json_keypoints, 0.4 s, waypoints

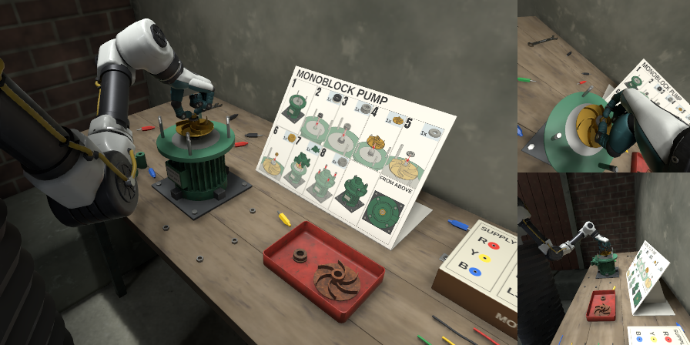R 492 -380 202, 0 0 -100, 64 -77 0, 2, tips 19 34 105, 19 59 107, 7 44 64, -10 41 57, -21 40 52. Base. Camera -315 -439 592, 82 -9 -57, -12 -99 -1
{"arm": {"points": [491.7, -379.9, 322.4, 485.0, -371.1, 202.4, 498.9, -388.0, 202.3], "thumb": [18.5, 34.4, 105.2], "index": [18.7, 58.8, 107.4], "middle": [6.7, 43.8, 63.6], "ring": [-9.7, 40.7, 57.1], "little": [-21.5, 40.3, 51.7]}, "base": [0.0, 0.0, 0.000]}

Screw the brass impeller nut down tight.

{"arm": {"points": [493.0, -380.3, 321.8, 478.7, -380.0, 201.8, 507.3, -381.0, 201.8], "thumb": [18.4, 29.5, 106.4], "index": [18.5, 63.6, 107.7], "middle": [6.7, 43.4, 66.6], "ring": [-9.7, 40.3, 59.3], "little": [-20.9, 39.3, 53.7]}, "base": [0.0, 0.1, 0.001]}
